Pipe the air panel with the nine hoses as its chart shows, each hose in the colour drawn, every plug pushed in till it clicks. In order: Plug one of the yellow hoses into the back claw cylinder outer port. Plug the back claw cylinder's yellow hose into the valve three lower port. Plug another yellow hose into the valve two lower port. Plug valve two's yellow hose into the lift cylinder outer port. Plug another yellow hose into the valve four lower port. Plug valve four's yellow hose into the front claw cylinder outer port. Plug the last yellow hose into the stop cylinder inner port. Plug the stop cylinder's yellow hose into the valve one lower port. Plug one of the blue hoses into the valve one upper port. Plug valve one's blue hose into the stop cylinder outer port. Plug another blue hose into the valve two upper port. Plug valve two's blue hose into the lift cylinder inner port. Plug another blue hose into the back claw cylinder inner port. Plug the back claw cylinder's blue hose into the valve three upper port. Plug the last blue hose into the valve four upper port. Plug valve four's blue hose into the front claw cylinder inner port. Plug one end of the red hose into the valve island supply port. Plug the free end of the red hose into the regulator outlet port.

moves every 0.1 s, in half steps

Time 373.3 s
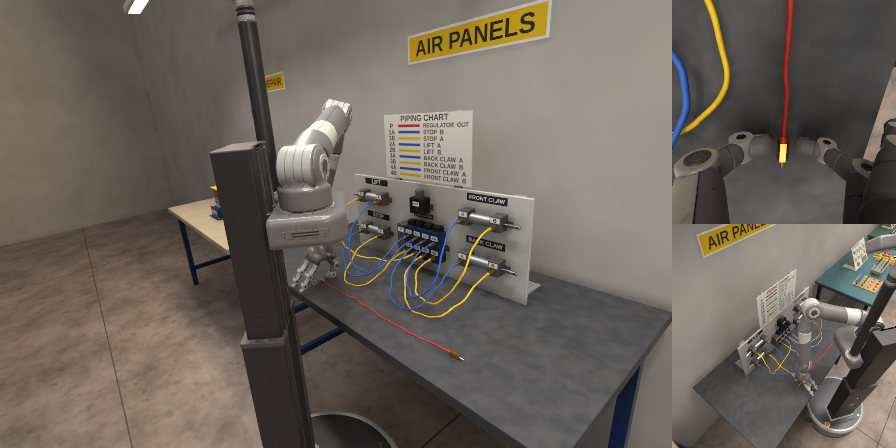C518 R469671590500600500419500441024t500475658i530625657m500523660r470625657e499509577

hold
Rt500503500m500496500
Rt500504500m500495500
Rt500504500m500495500
Rt500504500m500495500
Rm500495500
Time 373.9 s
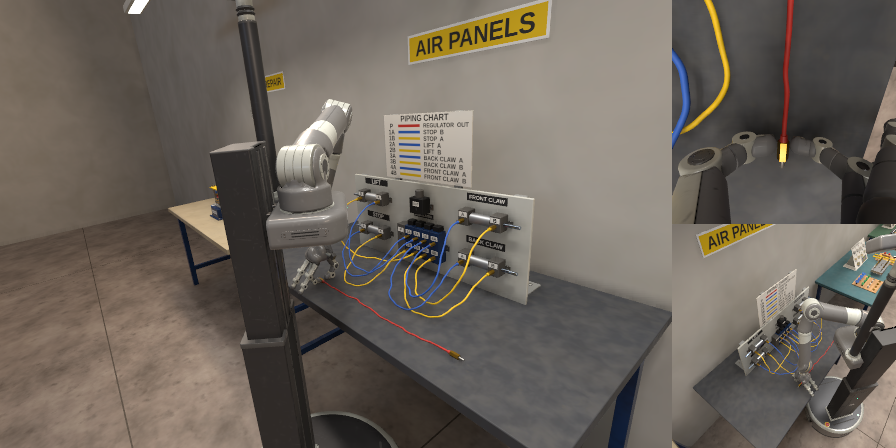C518 R469671590500600500419500441015t500479658i530625657m500518660r470625657e499509577

Rt500503500m500495500
Rt500504500m500495500
Rt500504500m500495500
Rt500501500m500498500
Rt500505496i500497502m500490494r500497503
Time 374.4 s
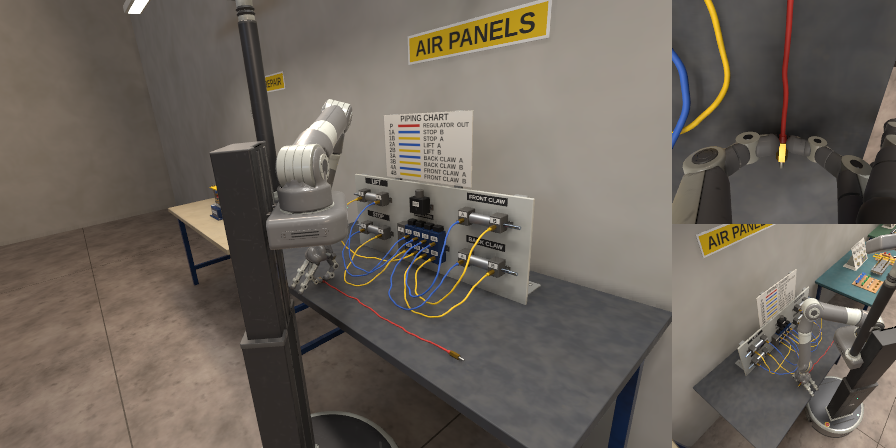C518 R469671590500600500419500441007t500482659i530625657m500513661r470625657e499509577

Rt500511492i500494505m500480486r500493506
Rt500517489i500493506m500473480r500493506
Ri500492506m500474481r500492506
Rt500518489i500492506m500473481r500492506
Ri500492506r500492506
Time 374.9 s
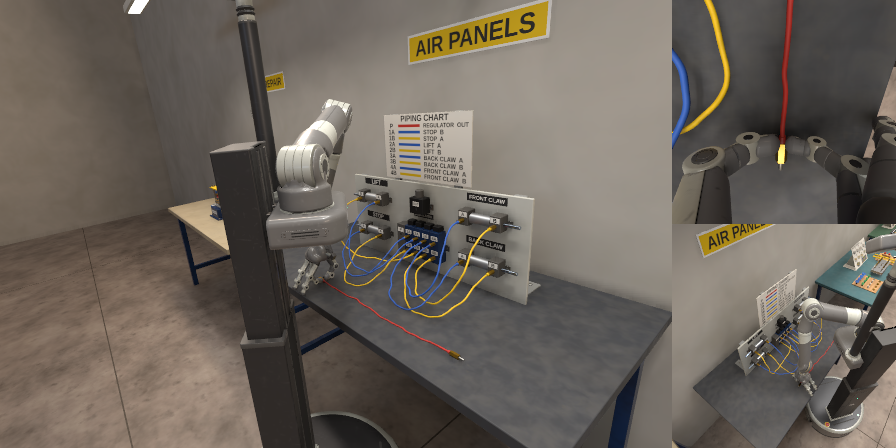C518 R469671590500600500419500441005t500483658i530614665m500512660r470615665e499509577

Ri500492505r500492505
Ri500492505m500472480r500492505
Ri500492505r500492505
Ri500492505r500492505
hold
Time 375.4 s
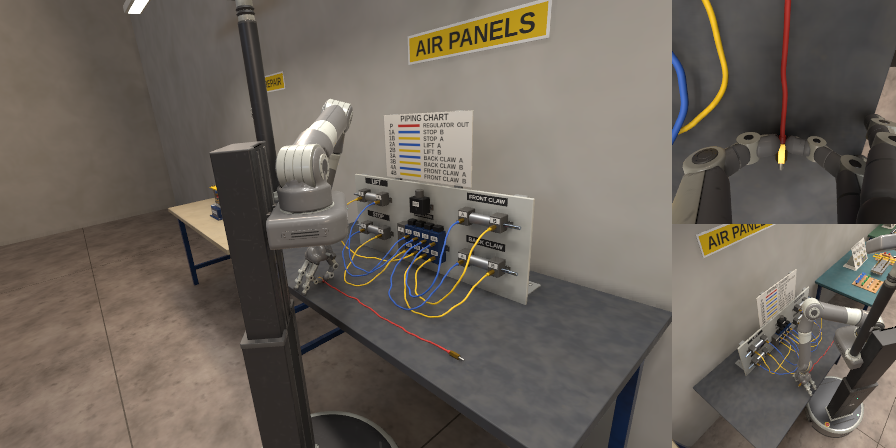C518 R469671589499600500420499441005t500483658i530608669m500512660r470608669e499508577

R503502503501502498500i500492505r500492505
hold
hold
R505486503
R506466505
